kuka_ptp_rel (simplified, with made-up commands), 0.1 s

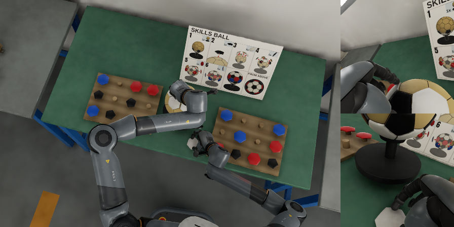R joints 27 42 -61 115 17 -56 83, 499 5 797, -7 40 -91, 100 6 -5, 20, tips 16 22 123, 26 72 125, 6 45 64, -14 43 56. L joints 99 48 -92 102 70 -90 117, 632 89 1029, 1 0 -100, -74 -67 -1, 63, tips 17 8 124, 29 -101 125, 6 -44 75, -13 -40 67. Torso joints 629. Base. Camera 103 66 2334, 32 4 -95, 13 -99 0

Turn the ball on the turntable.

R: PTP_REL {A1 -0.02, A2 0.03, A3 0.01, A4 0.07, A5 -0.03, A6 -0.03, A7 0.02}
R: GRIP(4.9)
R: SET_thumb({thumb_x -0.5, thumb_y -4.4, thumb_z 1.0})
R: SET_index({index_x 0.5, index_y 4.1, index_z 1.0})
L: PTP_REL {A1 -0.17, A2 1.88, A3 -0.26, A4 1.76, A5 -1.43, A6 3.22, A7 -4.37}
L: GRIP(50.3)
